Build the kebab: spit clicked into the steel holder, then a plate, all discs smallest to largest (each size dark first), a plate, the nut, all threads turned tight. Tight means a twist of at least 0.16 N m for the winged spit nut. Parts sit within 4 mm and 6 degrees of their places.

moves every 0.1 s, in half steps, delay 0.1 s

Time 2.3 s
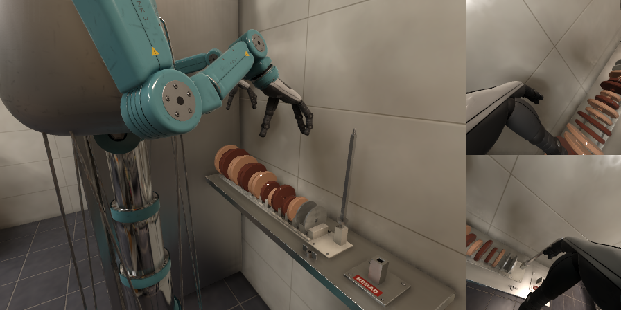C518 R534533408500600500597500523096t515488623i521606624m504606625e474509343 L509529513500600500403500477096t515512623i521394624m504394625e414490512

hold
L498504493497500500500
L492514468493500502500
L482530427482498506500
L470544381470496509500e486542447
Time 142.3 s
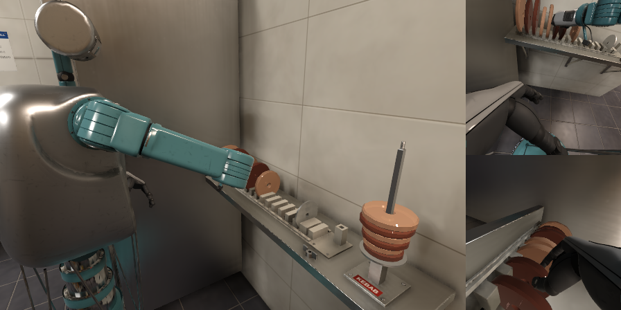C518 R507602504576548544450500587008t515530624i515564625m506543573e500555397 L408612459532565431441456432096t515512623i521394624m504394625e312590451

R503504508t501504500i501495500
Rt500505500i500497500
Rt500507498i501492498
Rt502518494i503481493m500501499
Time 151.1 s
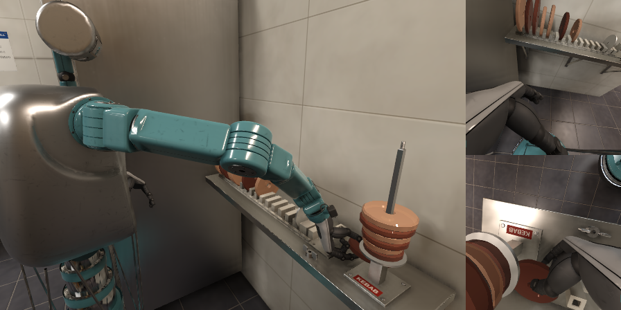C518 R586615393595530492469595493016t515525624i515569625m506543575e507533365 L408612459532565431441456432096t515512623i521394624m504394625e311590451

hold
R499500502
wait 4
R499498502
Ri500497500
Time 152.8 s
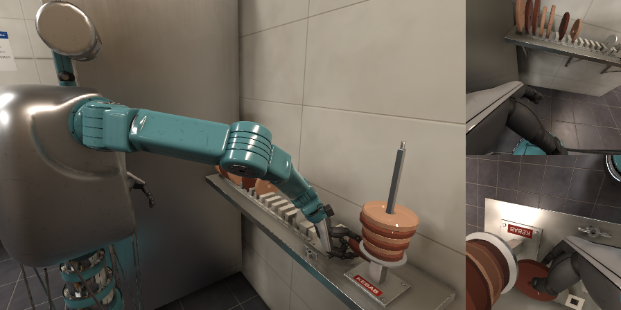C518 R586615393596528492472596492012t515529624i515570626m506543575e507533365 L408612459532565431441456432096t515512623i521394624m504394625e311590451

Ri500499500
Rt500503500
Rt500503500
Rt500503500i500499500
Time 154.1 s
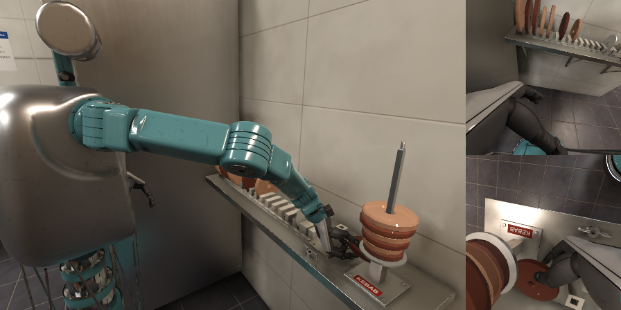C518 R586615393596528492472596492002t516540624i515571626m506543575e507533365 L408612459532565431441456432096t515512623i521394624m504394625e311590451

Rt501511496i502484496m500500498
Rt502522490i504472491m500500497
Rt504529484i506466486m500500497
Ri505467487m500500497
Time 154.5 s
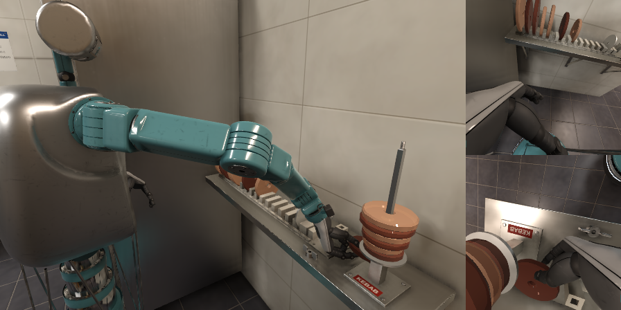C518 R586615393596528492472596492000t515542624i515569626m506543573e507533365 L408612459532565431441456432096t515512623i521394624m504394625e311590451

Ri506467487m500500497
Rm500500497
R502500501m500500497
hold
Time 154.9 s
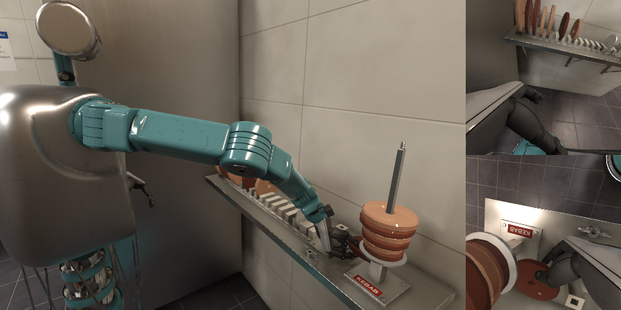C518 R586615393596528492471595492000t516542623i515569625m506543569e507533365 L408612459532565431441456432096t515512623i521394624m504394625e311590451

Rm500500497
hold
R498496499507500494500m500500497
R494490498518502488500
R493486497527504488500
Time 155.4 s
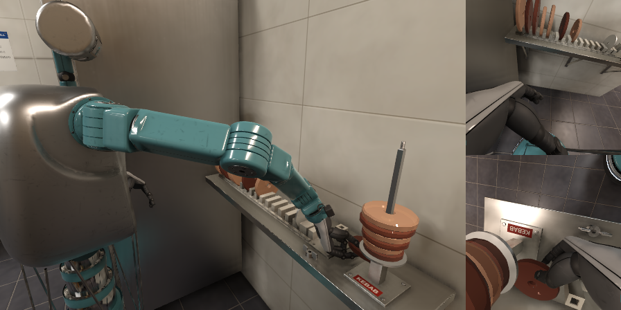C518 R586615393596527492473596493000t515542623i515568625m506544566e507533364 L408612459532565431441456432096t515512623i521394624m504394625e311590451

R492484499531504489500m500501498
R491482501532504492500
R491482501532504496500
R493482501533502499500
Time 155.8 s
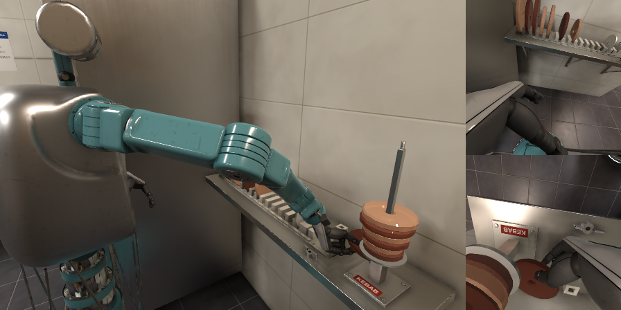C518 R584611393598521494480597515000t515542623i515568625m506544563e505532356 L408612459532565431441456432096t515512623i521394624m504394625e311590451

R492484503535502500500
R487482510527502498500
R481478520514502497500
R477476529501500494500
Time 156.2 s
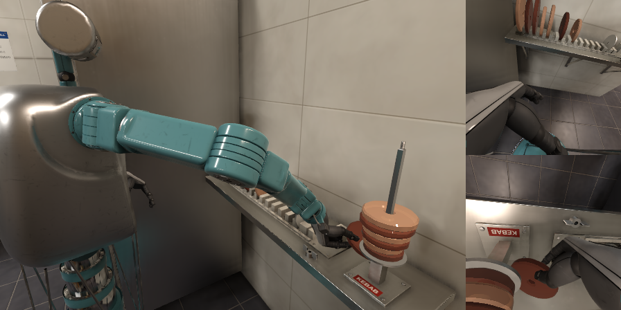C518 R582608394598522497481591537000t515542623i515568625m506545563e502531348 L408612459532565431441456432096t515512623i521394624m504394625e311590451

R476476535488500493500
R476476540482500492500
R474472539477500492500
R474462535475498492500
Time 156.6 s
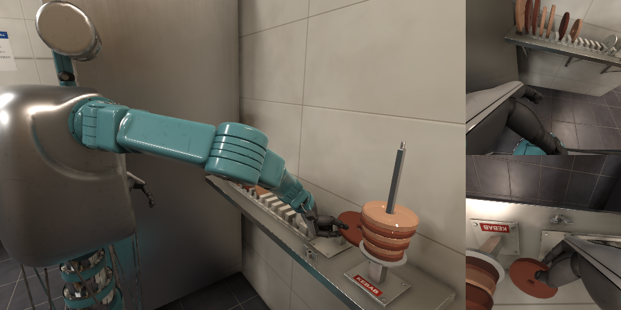C518 R577603401598518496485594532000t515542623i515568625m506545563e502530349 L408612459532565431441456432096t515512623i521394624m504394625e311590451

R477446527473498491500
R481432518475500493500
R484422511476500494500
R487412499482498497500
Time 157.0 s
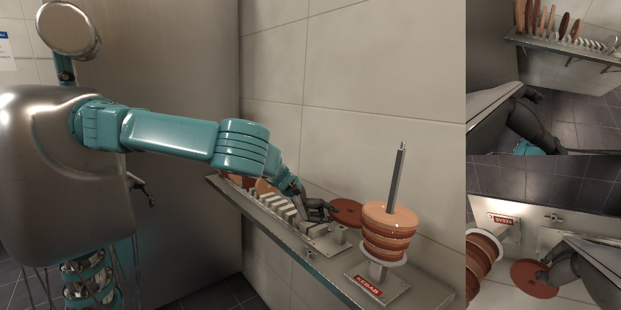C518 R572592407599512494489599513000t515542623i515568625m506545563e504528352 L408612459532565431441456432096t515512623i521394624m504394625e311590451

R487406490488498497500
R486402483493498497500
R486400481496498498500
R487398479496496498500
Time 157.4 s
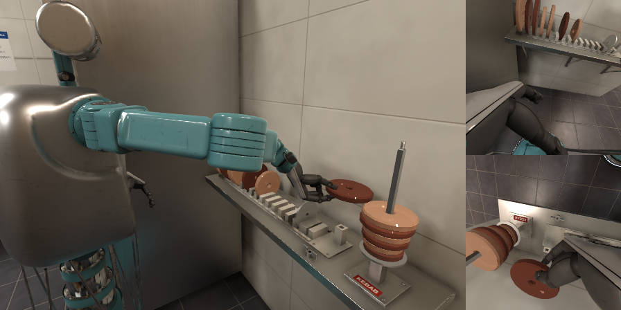C518 R569573405599510495491600503000t515542623i515568625m506545563e502524347 L408612459532565431441456432096t515512623i521394624m504394625e311590451

R487398479
R487398479498498499500
R486398481498496499500
R487398479
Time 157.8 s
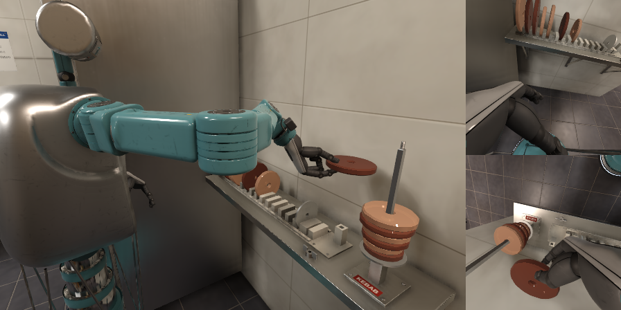C518 R566552401599510497490600500000t515542623i515568625m506545563e498521340 L408612459532565431441456432096t515512623i521394624m504394625e311590451

R487398479497498497500t505528486m500501500
R492404473496498498500
R501412463498496499500
R514436447
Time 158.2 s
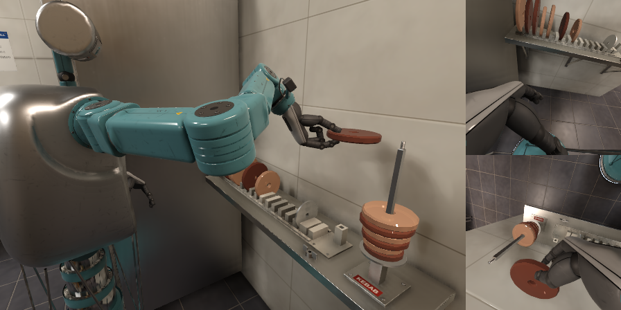C518 R564530396600510499490600498000t515542624i515568625m506545563e496519337 L408612459532565431441456432096t515512623i521394624m504394625e311590451

R529464434499500497500t506529485
R538488432
R543502431
R542508433
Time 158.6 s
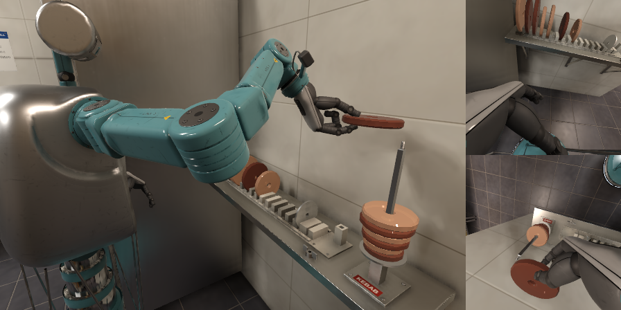C518 R569521384600509501491600497000t516541624i515567625m506545563e492520332 L408612459532565431441456432096t515512623i521394624m504394625e311590451

R540508432e483518479 Le498500499
R528506449
R514502478
R502500496
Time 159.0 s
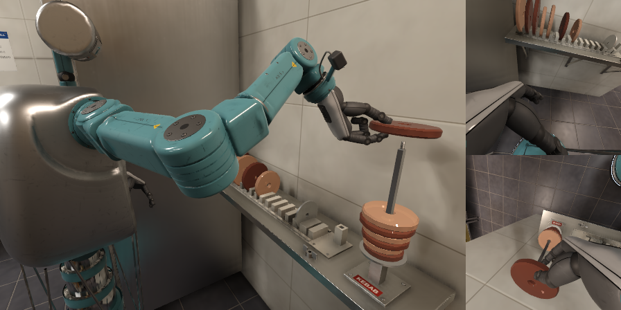C518 R577523370600509501491600497000t516541624i515567625m506545563e489523328 L408612459532565431441456432096t515512623i521394624m504394625e311590451

hold
hold
R498520499
R497540501
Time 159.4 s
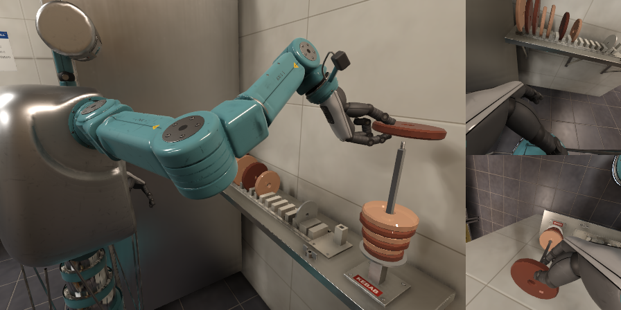C518 R577523370600509501491600497000t516541624i515567625m506545563e489523328 L408612459532565431441456432096t515512623i521394624m504394625e311590451

R497548501499500502500
R500550500496498505500
R502564501496498505500
R500580500498500506500
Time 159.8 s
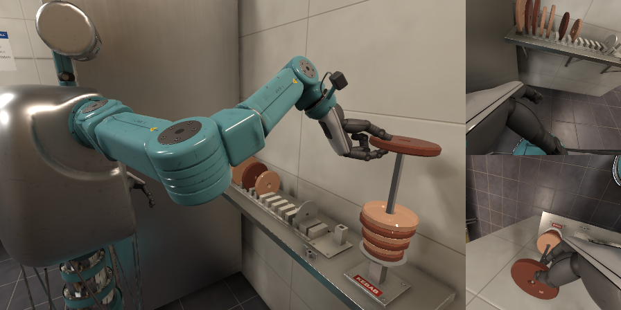C518 R577533370599511501489599496000t516541624i515567625m506545563e487525326 L408612459532565431441456432096t515512623i521394624m504394625e311590451

R499592502498500504500
R500598500e491512496
R500596500499500502500
R500586500
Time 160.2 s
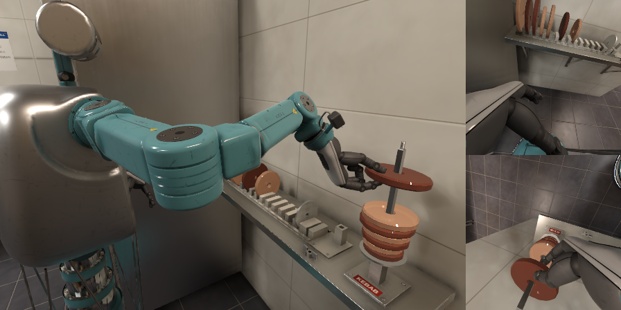C518 R577552370599513501487599494000t517541624i515567625m506545563e485526324 L408612459532565431441456432096t515512623i521394624m504394625e311590451

R499562502
R500538500t503530484
R500516500
hold
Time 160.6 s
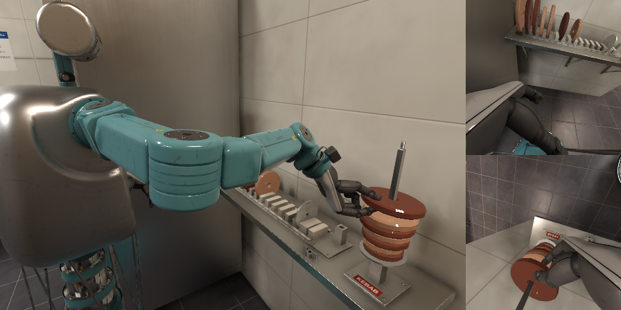C518 R577566370599514500486599494000t517541624i515567625m506545563e485526324 L408612459532565431441456432096t515512623i521394624m504394625e312590451

hold
hold
Rt502516493i502483495
Rt501500500i500499500
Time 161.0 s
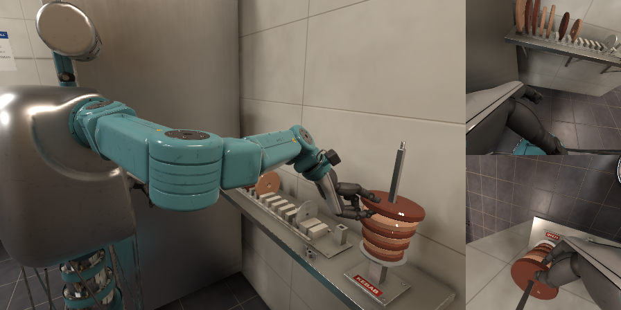C518 R577567370599514500486599494000t516541624i515567625m506545563e485526324 L408612459532565431441456432096t515512623i521394624m504394625e312590451

R500498500t500499500i500501500
Rt500499500i500502500
Rt500498500i500501500
Ri500501500
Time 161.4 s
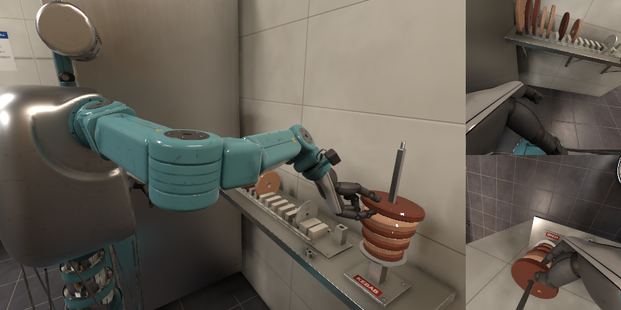C518 R577566370599514500486599494003t516539624i515570626m506545563e485526324 L408612459532565431441456432096t515512623i521394624m504394625e312590451

hold
Ri501500500
hold
hold
R494500498i500499499
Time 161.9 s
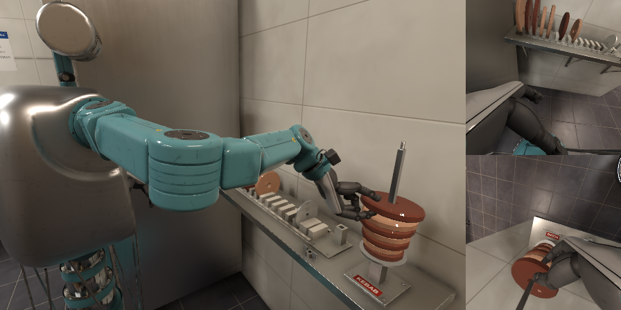C518 R577566370599514501486599494006t516538624i516572626m506545563e485526324 L408612459532565431441456432096t515512623i521394624m504394625e312590451

R485502495
R479504493
R476506494i500498500
R467504495
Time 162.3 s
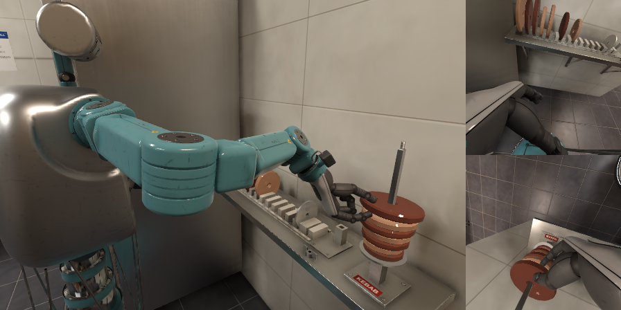C518 R574567369599514501486599494006t516538624i515573625m506545563e483527323 L408612459532565431441456432096t515512623i521394624m504394625e312590451

R452500501i500497500e473514482
R443496526499498502500t500496500i500498500m500499503
R450498566499496502500t499492500i500498500m500499506
R457502595t499492500i500498500
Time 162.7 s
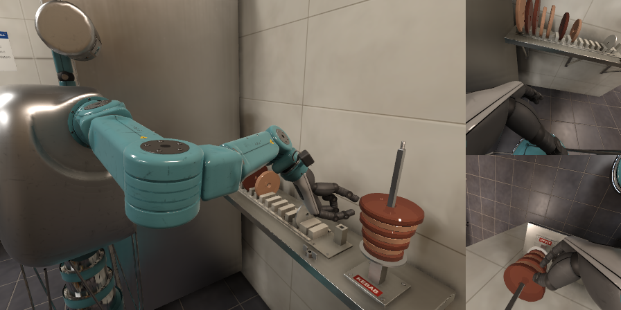C518 R564567372599514501486599494006t516536624i515570625m506545564e479529320 L408612459532565431441456432096t515512623i521394624m504394625e311590451

R459502604499496502500i500497500m500500506
R457500604i500496500m500499505
R457500604500496504500
R457504604502498505500t500499500m500500503
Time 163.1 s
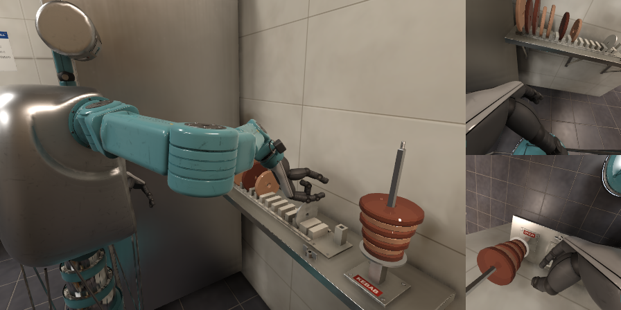C518 R555567394599515504485599493010t515529624i516567625m506544572e490525329 L408612459532565431441456432096t515512623i521394624m504394625e311590451

R457506604506498507500m500500502
R457508604513500510500e547478583
R458512602520502513500e538478584
R460514598524504515500
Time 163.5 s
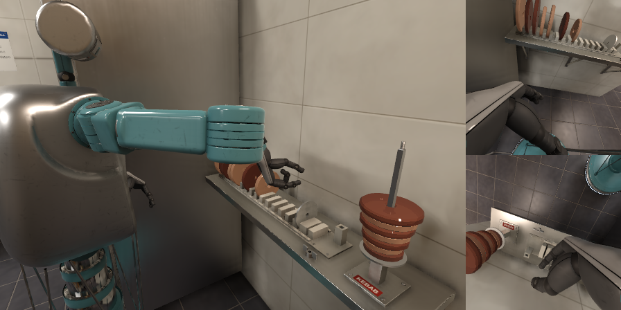C518 R546569416598521505479598499010t515529624i516565625m506543574e502521347 L408612459532565431441456432096t515512623i521394624m504394625e311590451

R460518594529504519500
R464520584533506521500
R468520573534508521500
R472520564533508521500
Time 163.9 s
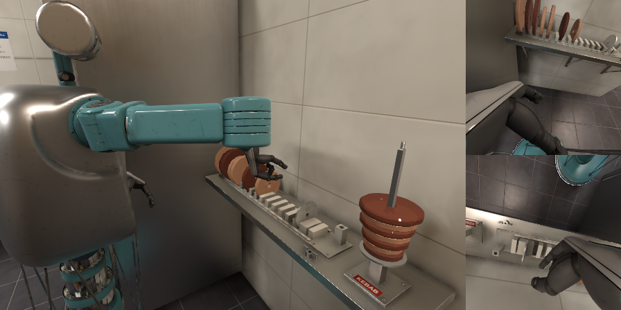C518 R538573435594532507467592521010t515528624i516565625m506543574e507519361 L408612459532565431441456432096t515512623i521394624m504394625e311590451

R475520559533508521500
R477520553533506521500
R479520548533506521500
R480520546533508521500
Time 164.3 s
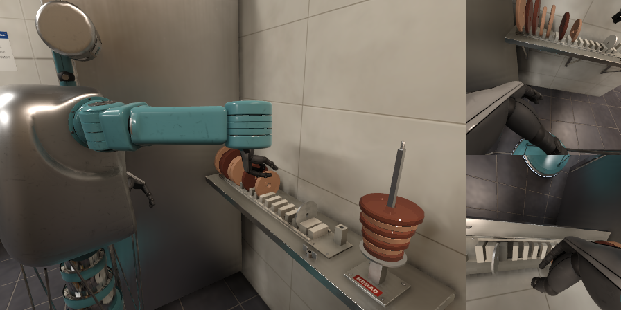C518 R532578448589544510456578544010t515528624i516565625m506543574e508521366 L408612459532565431441456432096t515512623i521394624m504394625e311590451

R479520543533508521500e501508503
R482522542533508519500
R483520540533508519500
R483520540533508521500
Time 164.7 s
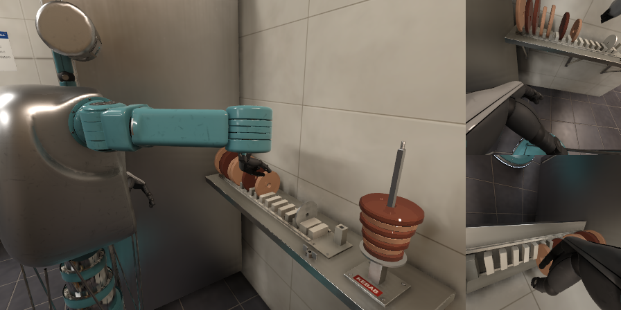C518 R528583457583554516450559564010t515528624i516565625m506543574e508524368 L408612459532565431441456432096t515512623i521394624m504394625e311590451

R481520540533508521500
R481522540533508519500
R483522540533508519500
R483522540533508521500
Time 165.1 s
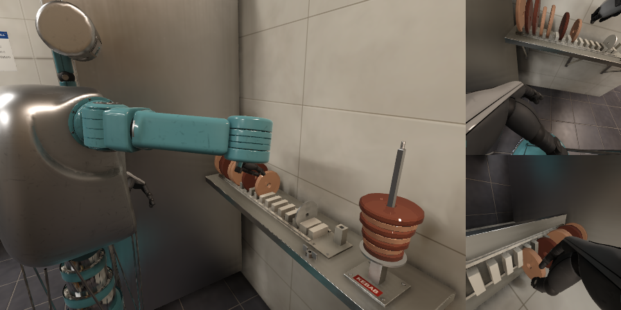C518 R523587466576560525448534578010t515528624i516565625m506543574e508529368 L408612459532565431441456432096t515512623i521394624m504394625e311590451

R483522540533508521500
R487524540531508518500
R496528540528508516500
R503526529519506511500
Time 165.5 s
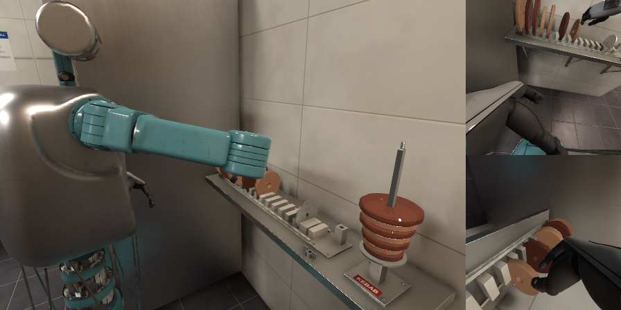C518 R520593475569564534450507586010t515528624i516565625m506543574e507537370 L408612459532565431441456432096t515512623i521394624m504394625e311590451

R503514514509502504500
hold
hold
R500500500500500500500
R502504501
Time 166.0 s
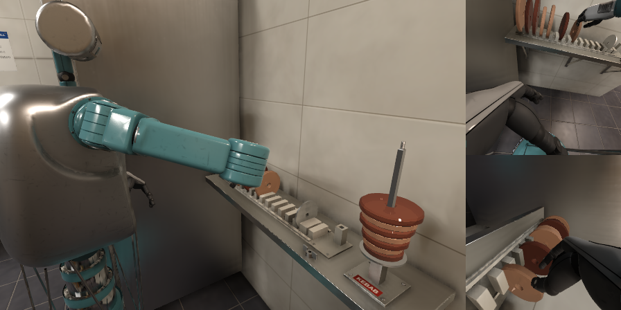C518 R520595478567564537451500587010t515528624i516565625m506543574e506542372 L408612459532565431441456432096t515512623i521394624m504394625e312590451

R515516506
R529528513
R529528515
R521522511
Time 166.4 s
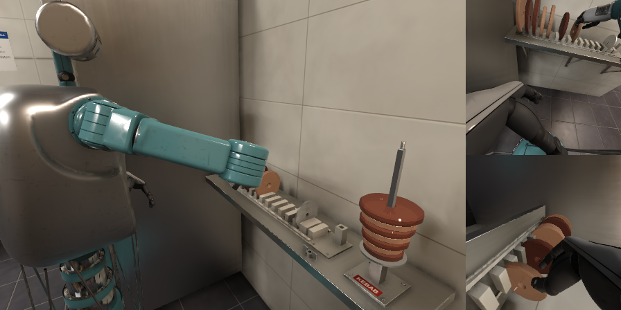C518 R523598480567564537451500587010t515528624i516565625m506543574e506543373 L408612459532565431441456432096t515512623i521394624m504394625e311590451

R511512505
R504504502
hold
hold
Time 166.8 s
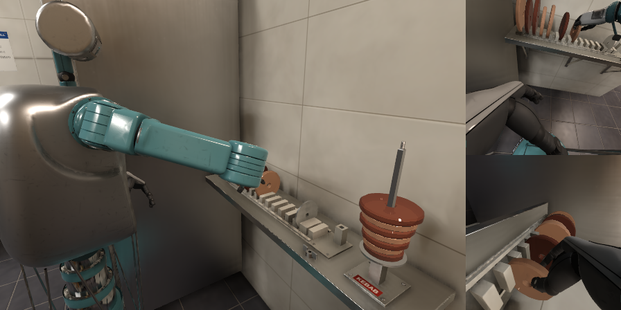C518 R526601481567564537451500587010t515528624i516565625m506543574e506544376 L408612459532565431441456432096t515512623i521394624m504394625e311590451

Rt500505500i500496500
hold
R502500501i500496500
Rt500502500i500495500
Rt501510497i502489497m500500499
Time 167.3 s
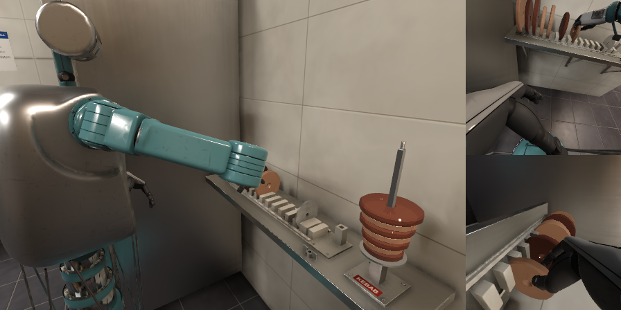C518 R526601481567564537451500587006t515532624i516562626m506543574e506544376 L408612459532565431441456432096t515512623i521394624m504394625e311590451

Rt502522492i503479491m500500497
Rt504532485i506471485
Rt503531486m500500497
Rt503531486m500500497
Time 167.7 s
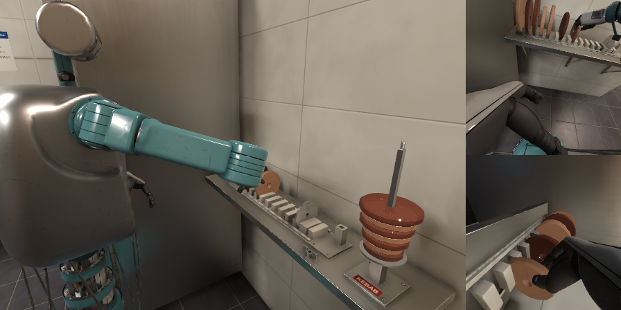C518 R527601481567564537451500587003t516534624i516560625m506543571e506544376 L408612459532565431441456432096t515512623i521394624m504394625e311590451

Ri506471486m500500497
Rm500500497
hold
R500484500m500500497
R500456500
R500424500
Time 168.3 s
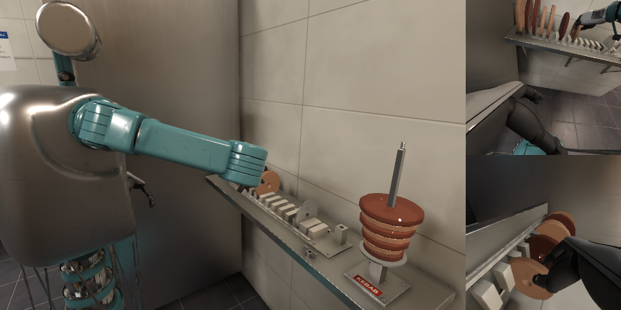C518 R527600481567564537451500587003t516534624i516560625m507544567e506544376 L408612459532565431441456432096t515512623i521394624m504394625e311590451

R500400500m500500497e512438492
R504394491496500498500e511426485
R510396476490498493500
R520408454481496488500m500501499
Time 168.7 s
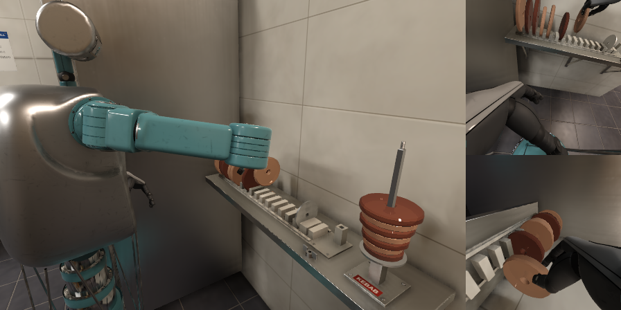C518 R527582481567564537451501587003t516534624i516560625m507544564e508531373 L408612459532565431441456432096t515512623i521394624m504394625e311590451

R530424435475496483500
R536436422469496480500
R537440418467494479500
R537440418467494479500
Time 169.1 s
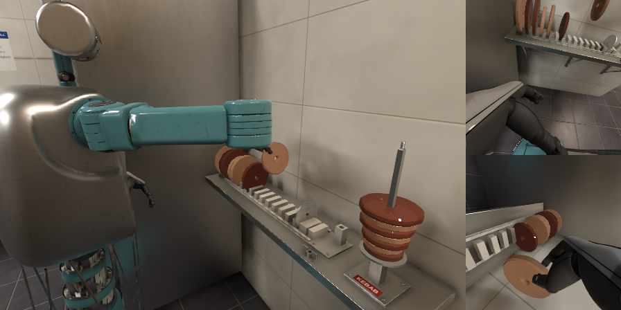C518 R533565468573562528450521584003t516534624i516560625m507545563e508519365 L408612459532565431441456432096t515512623i521394624m504394625e311590451

R537442418467494479500
R540442417466496479500
R540442417466496479500
R540440417466496479500
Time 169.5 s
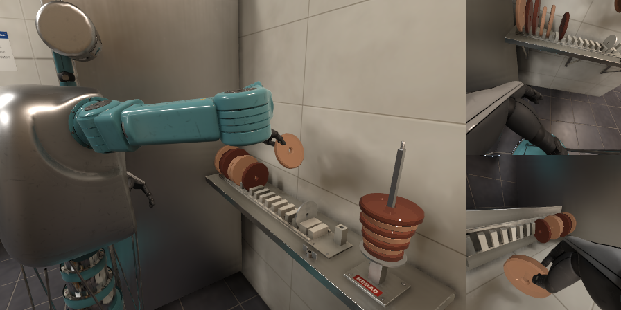C518 R541552450581556518451547574003t516534624i516560625m507545563e505515356 L408612459532565431441456432096t515512623i521394624m504394625e311590451

R540440417466496477500e487484475
R540442417466496477500e487484475
R538442416466496477500
R539442414466496479500
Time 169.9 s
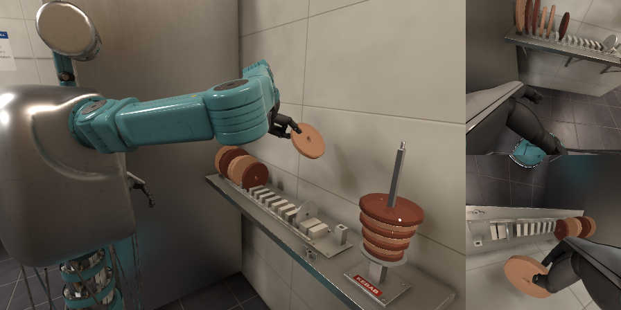C518 R549540432588546509458570558003t516534624i516560625m507545563e502512350 L408612459532565431441456432096t515512623i521394624m504394625e311590451

R541440415466496479500
R541442415466496477500
R541442415466496477500
R542446413468496478500
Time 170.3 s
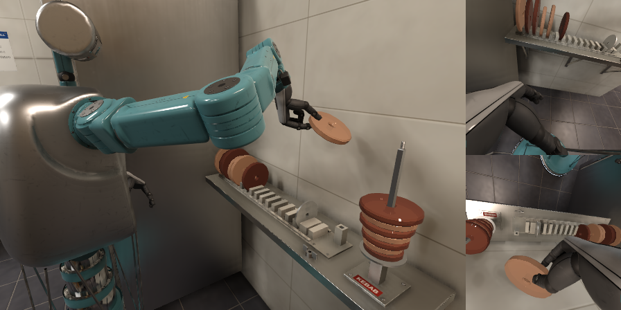C518 R557527415594534504468587537003t516534624i516560625m507545563e500512345 L408612459532565431441456432096t515512623i521394624m504394625e311590451

R542454413470496478500
R541468415471498481500
R538488416475498483500
R537504420480498485500
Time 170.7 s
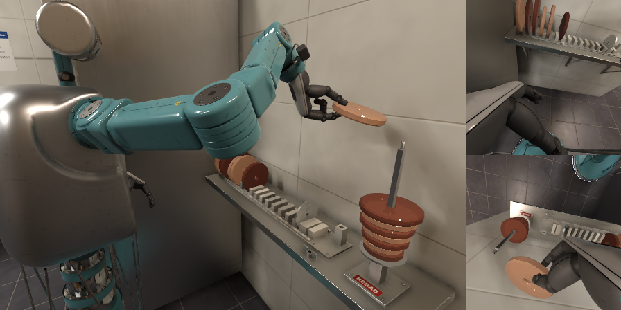C518 R566518396598521501480597516003t516534624i516560625m507545563e497514339 L408612459532565431441456432096t515512623i521394624m504394625e311590451

R534518425485498489500
R532526431489500491500
R532530431489500491500
R524522445490500493500
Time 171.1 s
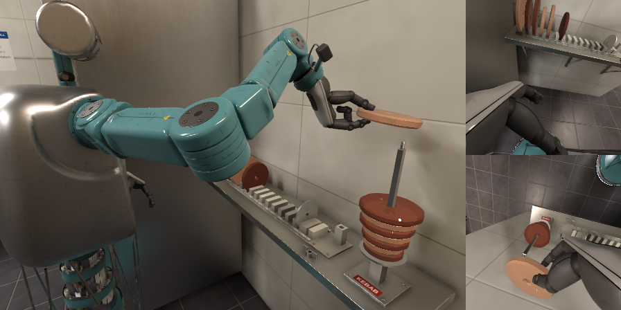C518 R574520380599513501487599504003t515534624i516560625m507545563e492520332 L408612459532565431441456432096t515512623i521394624m504394625e311590451

R509512473
hold
R499498502501500498500
R500498500
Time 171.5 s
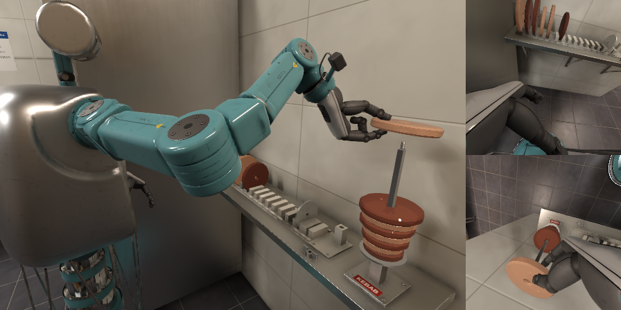C518 R577523373599510501490599499003t515534624i516560625m507545563e490523329 L408612459532565431441456432096t515512623i521394624m504394625e311590451

hold
R500502500
R503518499
R503536497
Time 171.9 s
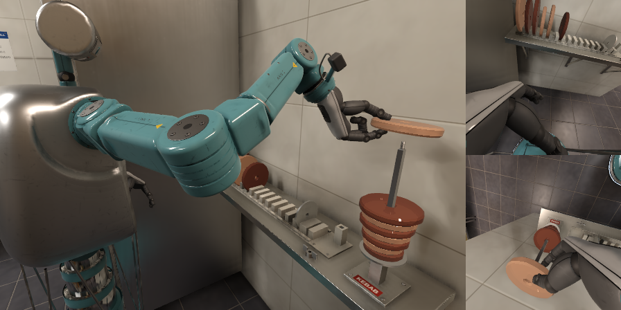C518 R577524373600510501490600500003t515534624i516560625m507545563e490523329 L408612459532565431441456432096t515512623i521394624m504394625e311590451

R503546497499500502500e491514492
R501548498e491516496
R500552500499500506500
R500560500501498509500
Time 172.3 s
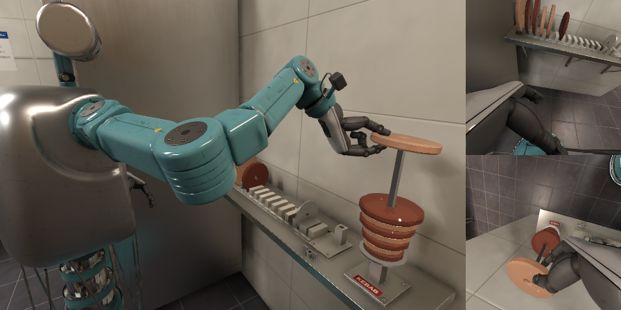C518 R578533373599511500489599499003t515534624i516560625m507545563e488526327 L408612459532565431441456432096t515512623i521394624m504394625e312590451

R500578500499500508500
R500590500
R500588500499500502500
R498578499
